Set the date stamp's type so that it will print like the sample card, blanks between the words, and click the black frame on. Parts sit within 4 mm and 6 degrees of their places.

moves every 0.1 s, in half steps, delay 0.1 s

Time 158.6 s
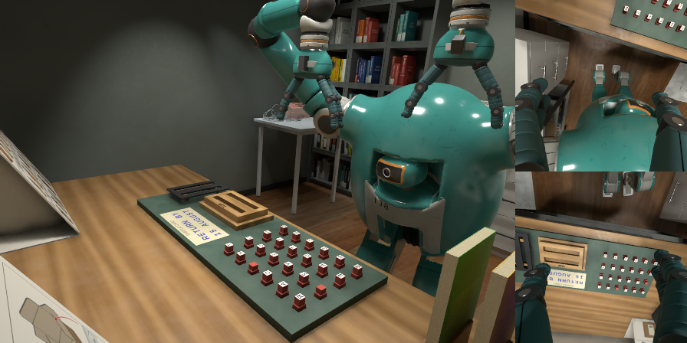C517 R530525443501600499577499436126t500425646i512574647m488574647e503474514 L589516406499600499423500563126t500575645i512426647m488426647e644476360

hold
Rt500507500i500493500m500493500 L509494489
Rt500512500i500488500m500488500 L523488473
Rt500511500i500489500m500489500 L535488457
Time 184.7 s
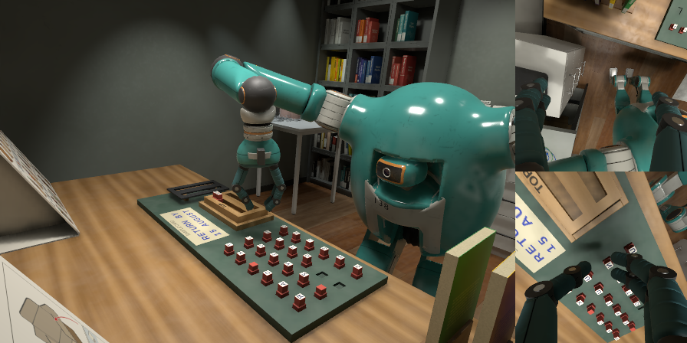C517 R507571419505600504599494513024t500479646i512520647m488520646e480502484 L618514370500600499423500564126t500575645i512426647m488426647e683492360

R543528446500498500500
R527536465
R514536484
R505526495
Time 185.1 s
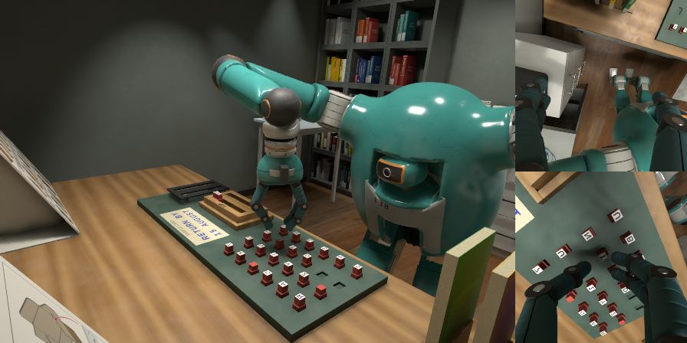C517 R515577408505600504599494514024t500479646i512520647m488520646e482505473 L618514370500600499423500564126t500575645i512426647m488426647e683491360

R500514500
hold
hold
hold
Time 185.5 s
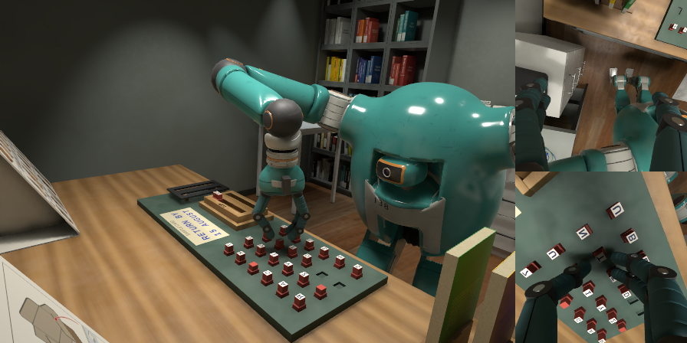C517 R515580408505600504599494514024t500479646i512520647m488520646e482506473 L618514370500600499423500564126t500575645i512426647m488426647e683491360

R500514500t500505500i500495500m500495500
R500526500
R501524502t500505500i500495500
R501514502t500505500i500495500m500495500
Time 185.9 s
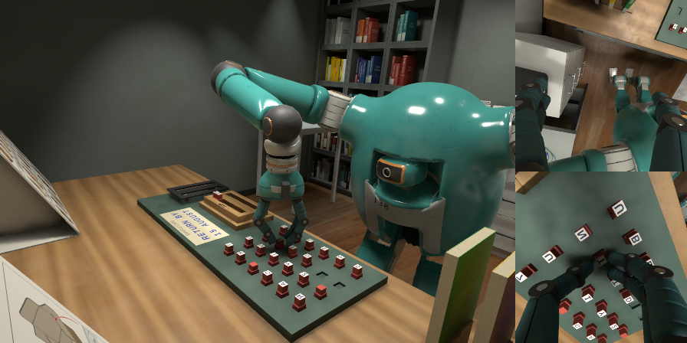C517 R515584408505600504599494514015t500483646i512516647m488516646e482508472 L618514370500600499423500564126t500575645i512426647m488426647e683491360

R500506500t500505500i500495500m500495500
Rt500505500i500495500m500495500
Rt500502499i500498499m500499499
R500498500t500505498i500496498m500498499
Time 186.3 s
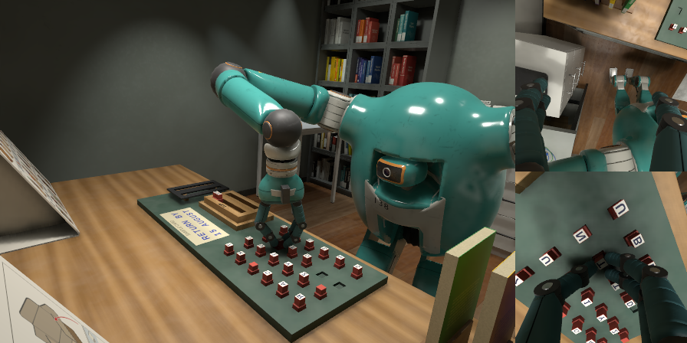C517 R515585408505600504599494514007t500487646i512513647m488511646e482508472 L618514370500600499423500564126t500575645i512426647m488426647e683491360

R500490500t500506497i500495498m500497499
R499478502m500497499
R494464508i500494498
R486452516
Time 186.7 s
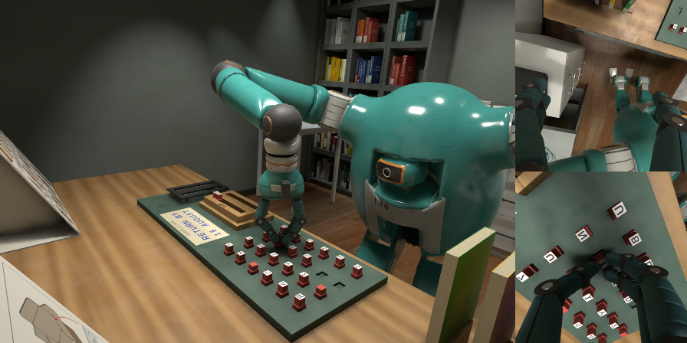C517 R515580409505600504599494514004t500489645i512513647m488509645e482506474 L618514370500600499423500564126t500575645i512426647m488426647e683491360

R469452538m500499500
R451462562
R438478576e487488593
R432492584e491494600
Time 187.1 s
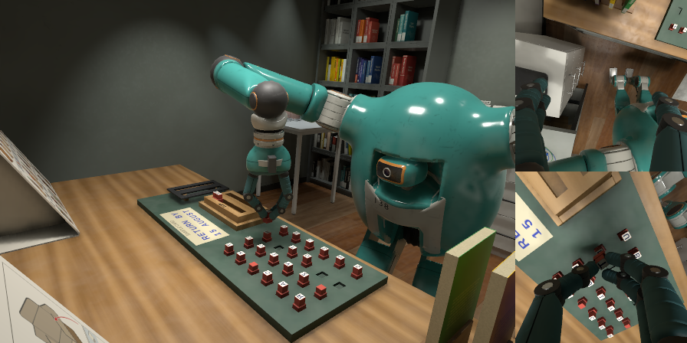C517 R505572421505600503599494514004t500489645i512513647m488508645e479503490 L618514370500600499423500564126t500575645i512426647m488426647e683492360

R431498586
R431500586
R434500581
R438502576
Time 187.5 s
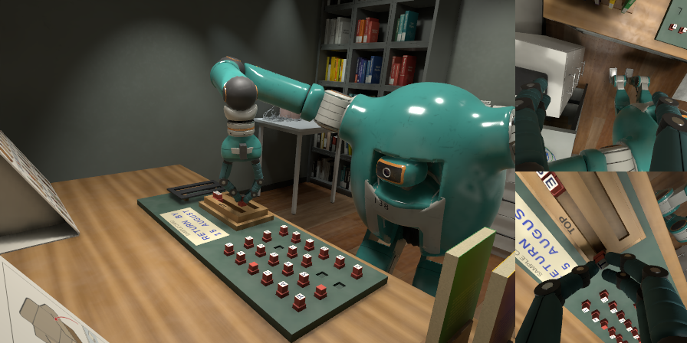C517 R490571440505600503599494514004t500489645i512513647m488508645e480504512 L618514370500600499423500564126t500575645i512426647m488426647e683491360

R450504564
R460506551
R474508532
R484510517
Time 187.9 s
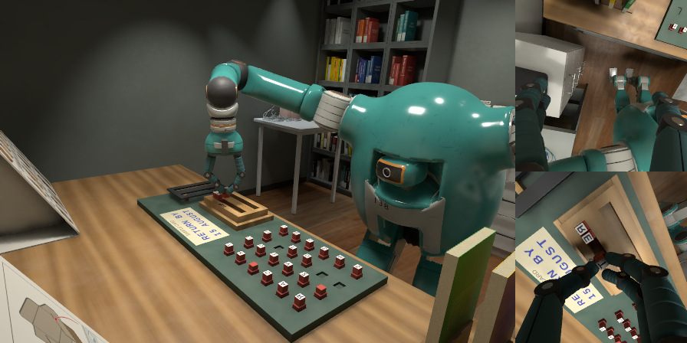C517 R481573452505600503599495514004t500489645i512513647m488508645e483505524 L618514370500600499423500564126t500575645i512426647m488426647e683491360

R493508506
Rt500504499i500493498
R500500500
hold
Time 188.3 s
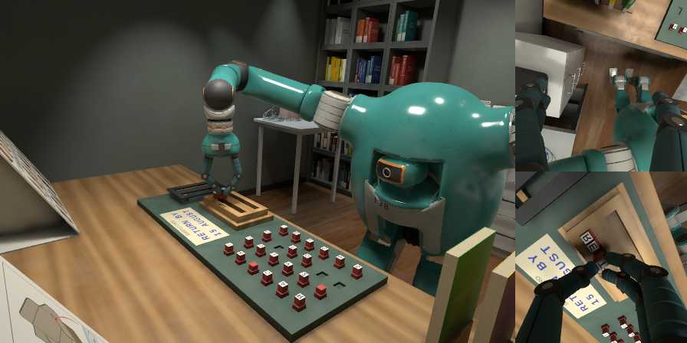C517 R480574453505600504599495514004t500489645i512513647m488508645e483506524 L618514370500600499423500564126t500575645i512426647m488426647e683491360

hold
R497502503499502496500t500505498i500492497m500499500
R493506506500504492500
R495508505500504492500
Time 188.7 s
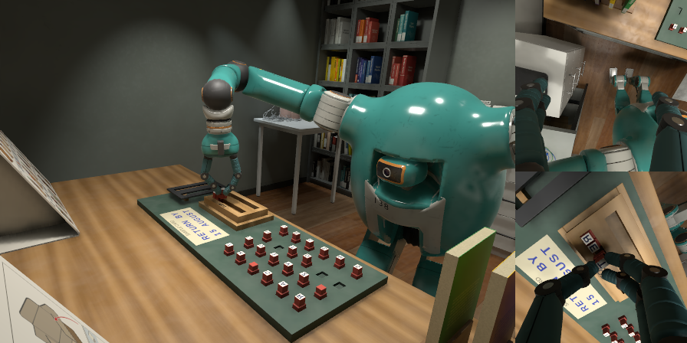C517 R480574453508600503599492512004t500489645i512512647m488507645e483506525 L618514370500600499423500564126t500575645i512426647m488426647e683491360

R499508502
R500508500
R502510499
R500512500
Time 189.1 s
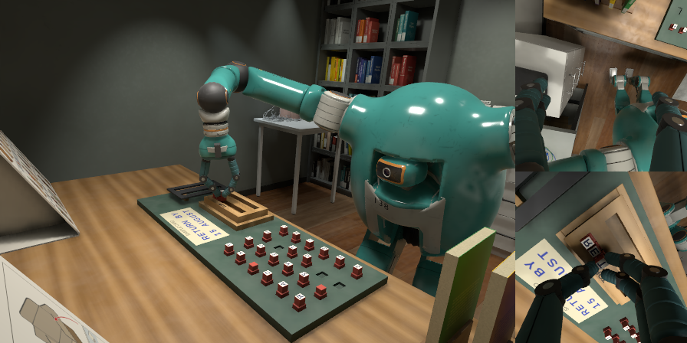C517 R480576454510599503599490512003t500489645i512512647m488507645e483506525 L618514370500600499423500564126t500575645i512426647m488426647e683491360

R497512503
R499510502
R500506500
R500504500
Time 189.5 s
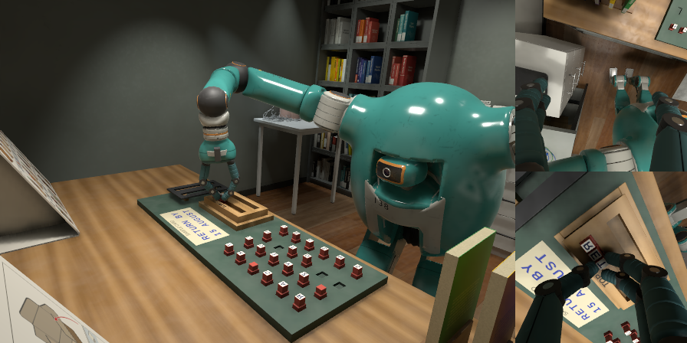C517 R479578454509600503599490512003t500489645i512512647m488507645e483507525 L618514370500600499423500564126t500575645i512426647m488426647e683491360

hold
hold
Rt500504499i500494498
Rt500501500i500498500
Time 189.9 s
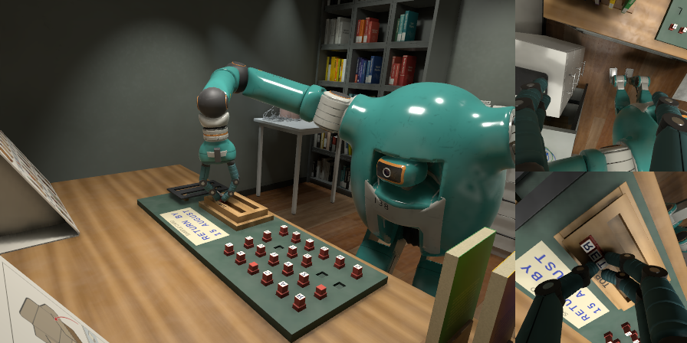C517 R479578454509600503599490512003t500489645i512512647m488507645e483507525 L618514370500600499423500564126t500575645i512426647m488426647e683491360

Rt500499500i500501500m500501500
Rt500498500i500502500m500503500
Rt500496500i500503499m500504500
Rt500495500i500504499m500505500
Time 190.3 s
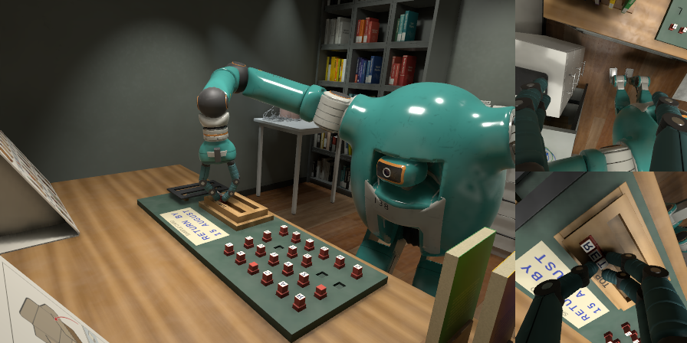C517 R479578454509600503599490512007t500487645i512515647m488509645e483507525 L618514370500600499423500564126t500575645i512426647m488426647e683491360

Rt500491500i500507500m500509501
Rt500490500i500505500m500509501
Rt500491500m500507501
Rt500493501m500504501
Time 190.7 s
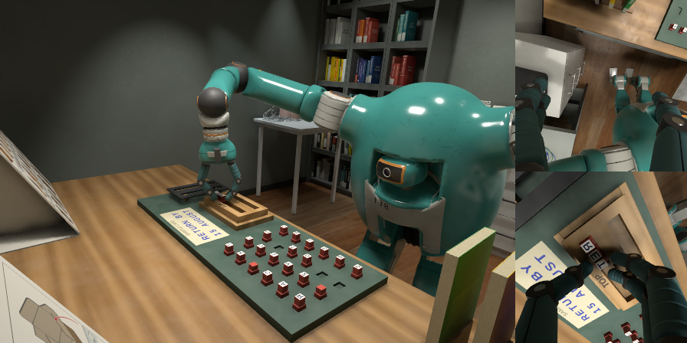C517 R480578454509600503599490512023t500479645i512520647m488518646e483507525 L618514370500600499423500564126t500575645i512426647m488426647e683491360

R500498500
R500484500
R501468498t500499501
R516466489t500503500i500499500
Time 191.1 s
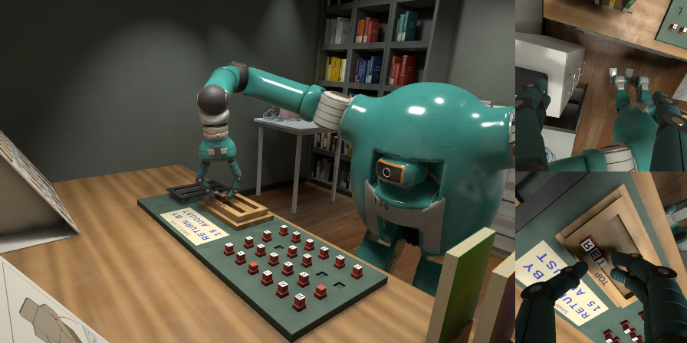C517 R480575454509600503599490512028t500475646i512521647m488519647e483506525 L618514370500600499423500564126t500575645i512426647m488426647e683491360

R531474477t500504500
R550482463501498502500
R563490453e490486451
R570496447501500502500
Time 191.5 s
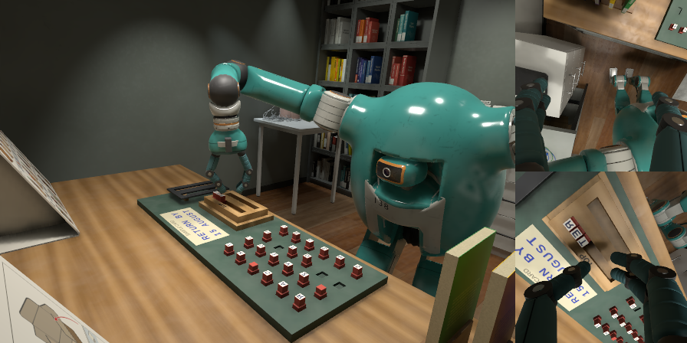C517 R490571446509600503599491512024t500478646i512520647m488519647e481504518 L618514370500600499423500564126t500575645i512426647m488426647e683492360

R573498444501500502500
R576500445499498502500
R576502445499498502500
R574508446
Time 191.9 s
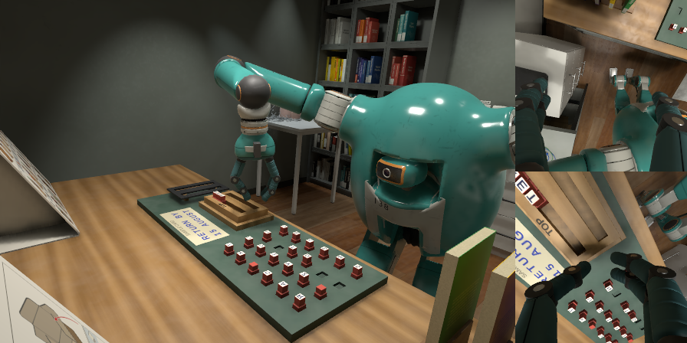C517 R506570434506600503599493513024t500478646i512520647m488519647e479502502 L618514370500600499423500564126t500575645i512426647m488426647e683492360

R568516447501500502500e503494416
R553526460e507496429
R536534473501498502500
R517534487
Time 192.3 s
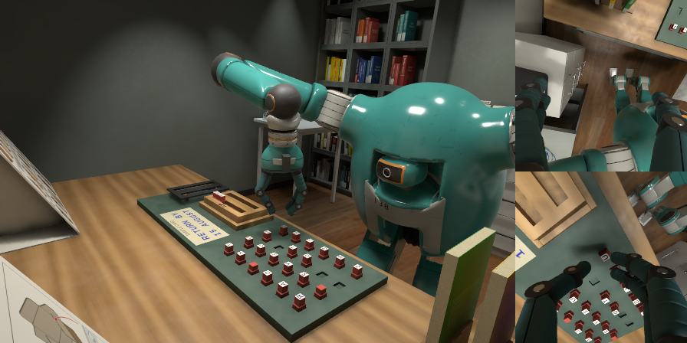C517 R518576424505600504599495514024t500479646i512520647m488519647e480502486 L618514370500600499423500564126t500575645i512426647m488426647e683492360

R505526496
R500514500
R500504500
hold
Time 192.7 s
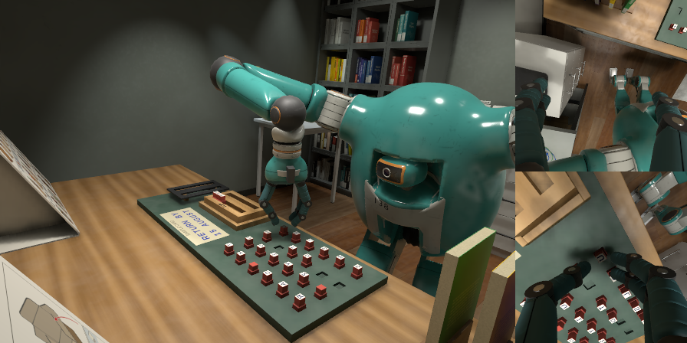C517 R519579424505600504599495514024t500479646i512520647m488519647e480504485 L618514370500600499423500564126t500575645i512426647m488426647e683492360

hold
R500516500t500505500i500496500m500496500
R500528500i500495500m500495500
R500526500t500506500i500495500m500495500
R500514500t500506500i500495500m500495500
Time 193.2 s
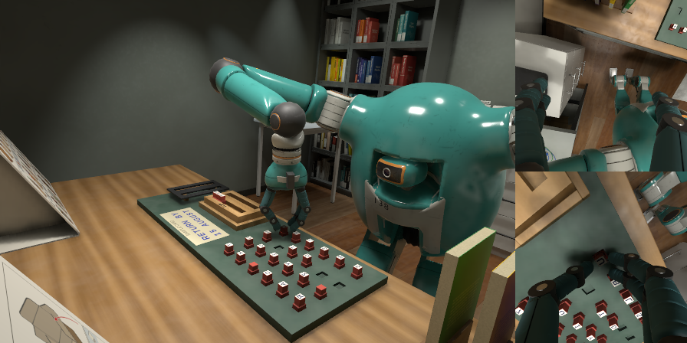C517 R519584424505600504599494514015t500483646i512516647m488515647e479506484 L618514370500600499423500564126t500575645i512426647m488426647e683492360

R500506500t500505500i500495500m500495500
Rt500501500i500499500m500499500
Rt500504498i500497499m500497499
R498498501t500507497i500495498m500496498
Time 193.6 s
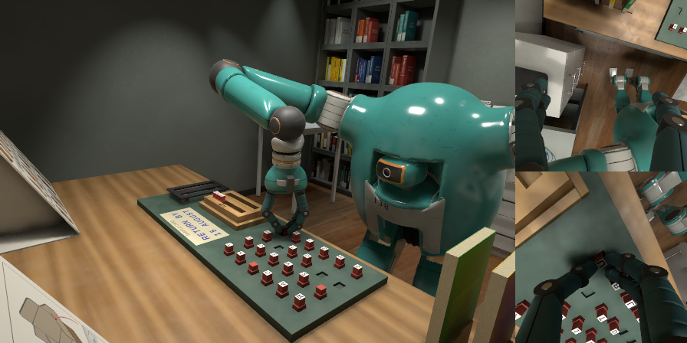C517 R519584424505600504599494514008t500487646i512513647m488512647e479506483 L618514370500600499423500564126t500575645i512426647m488426647e683492360

R500490500
R498478501t500505498i500494498m500497499
R493464504
R483452513i500493498
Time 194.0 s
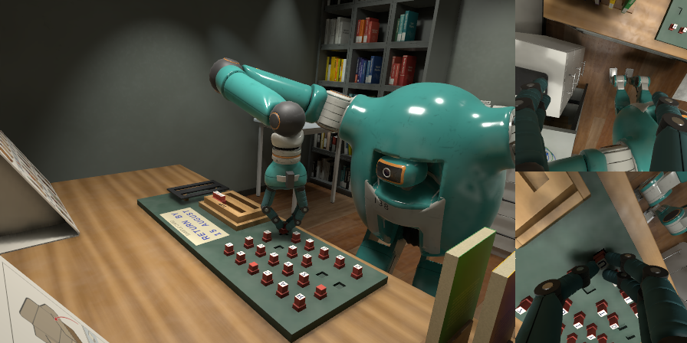C517 R518580424505600504599495514004t500489645i512513647m488508645e479505485 L618514370500600499423500564126t500575645i512426647m488426647e683492360

R459454530m500499500
R434462546
R420478556
R413490560
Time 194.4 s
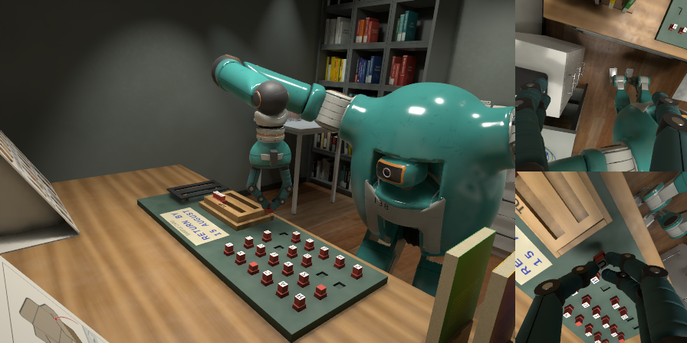C517 R505572434505600504599495514004t500489645i512513647m488507645e479503502 L618514370500600499423500564126t500575645i512426647m488426647e683492360

R415498560500500500500e508502587
R418502557
R432504546
R448506538
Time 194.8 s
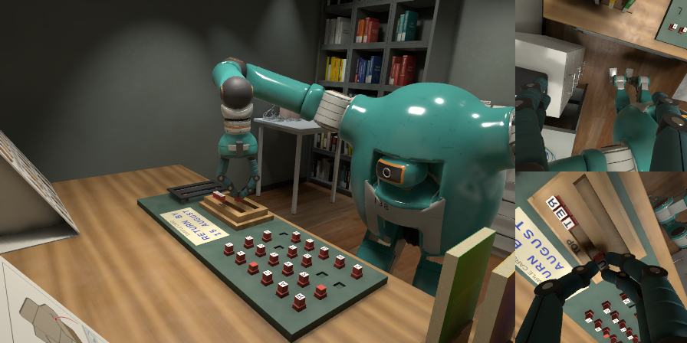C517 R488572446505600503599495514003t500489645i512513647m488507645e481504518 L618514370500600499423500564126t500575645i512426647m488426647e683492360

R465508524
R479510514
hold
hold
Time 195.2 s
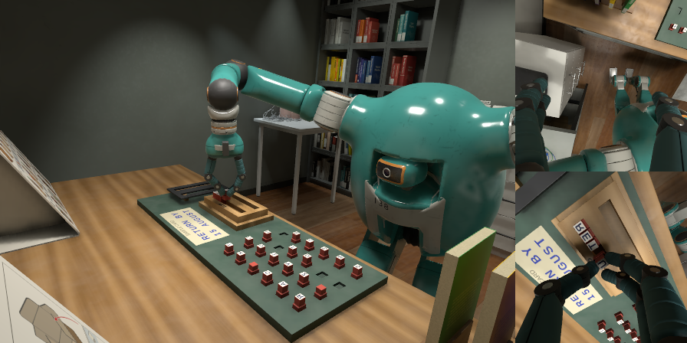C517 R483574450505600504599495514003t500489645i512513647m488507645e482505522 L618514370500600499423500563126t500575645i512426647m488426647e683492360

hold
R500500500
Rt500504499i500492497
R497504503501502496500
R495508505502502491500
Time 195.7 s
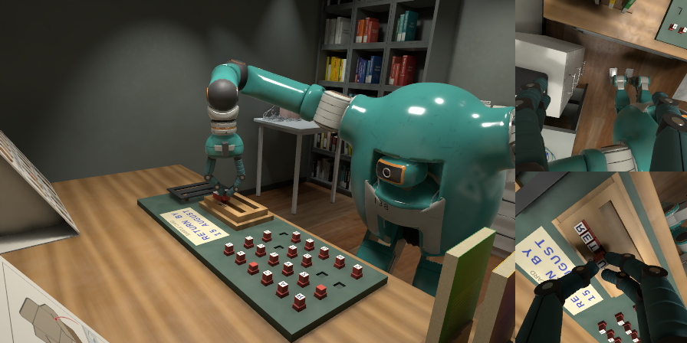C517 R483574450506600504599494514004t500489645i512512647m488507645e482505522 L618514370500600499423500564126t500575645i512426647m488426647e683492360

R497508503502502493500
R498508501
R500510500
R500510500
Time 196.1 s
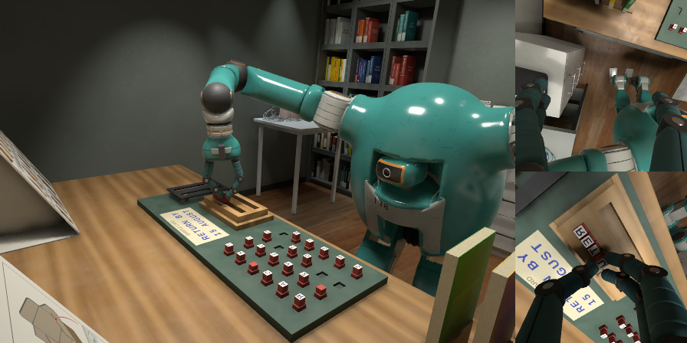C517 R482576451509599505599491513004t500489645i512512647m488507645e482506521 L618514370500600499423500564126t500575645i512426647m488426647e683492360

R499510502
R497510503
R499510502
R500508500
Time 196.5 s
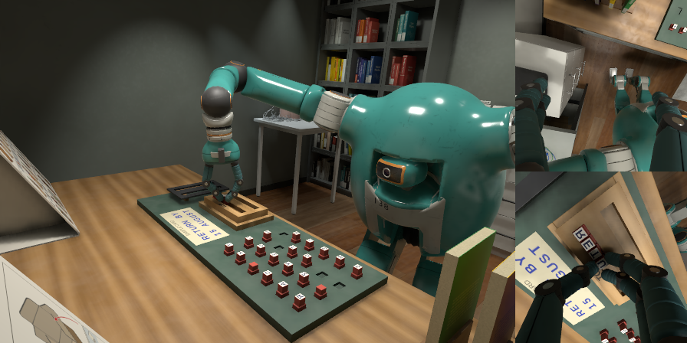C517 R482578451509599505599491513004t500489645i512512647m488507645e482506522 L618514370500600499423500564126t500575645i512426647m488426647e683492360

R500504500
R500502500
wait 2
Rt500502499i500496498
Rt500499500i500499500
